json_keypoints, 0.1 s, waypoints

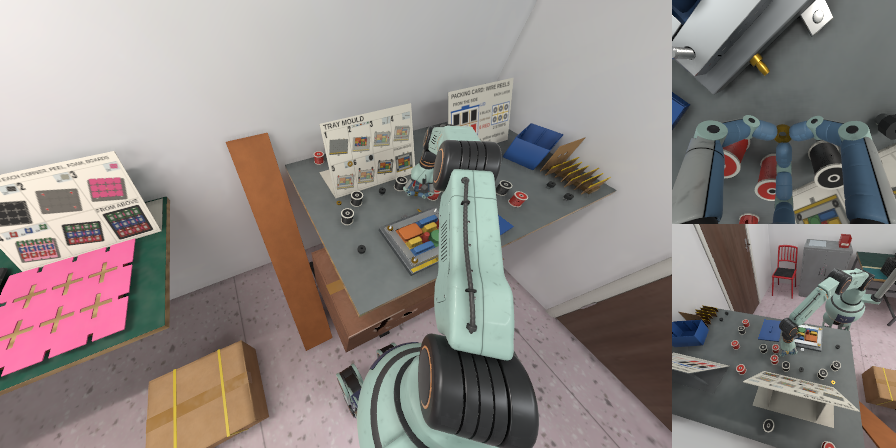R 517 -413 855, 0 0 -100, 93 36 0, 16, tips 0 -17 132, 13 8 132, -13 8 132. Base. Head -25 52. Camera 41 178 1521, 56 -26 -79, -42 -91 0
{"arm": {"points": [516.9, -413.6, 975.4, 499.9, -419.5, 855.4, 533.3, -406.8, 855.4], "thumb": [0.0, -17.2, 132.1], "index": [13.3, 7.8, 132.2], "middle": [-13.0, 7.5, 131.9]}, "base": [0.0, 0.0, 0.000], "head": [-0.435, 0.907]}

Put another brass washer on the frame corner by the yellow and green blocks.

{"arm": {"points": [447.7, -420.4, 1011.4, 436.7, -419.6, 891.4, 458.1, -420.0, 891.3], "thumb": [0.0, -15.4, 130.5], "index": [10.0, 5.5, 129.6], "middle": [-10.0, 5.9, 129.6]}, "base": [0.9, 0.8, 0.000], "head": [-0.436, 0.905]}
